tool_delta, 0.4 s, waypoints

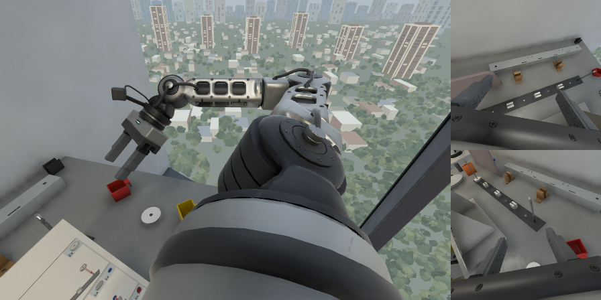R -242 291 318, -61 60 -52, -64 1 77, 68. L -482 126 -215, -51 70 51, 71 0 71, 110. Base. Head -75 38. Camera 1251, 0 62 79, 100 0 0

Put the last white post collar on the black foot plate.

R486506487506500495500 L500500500
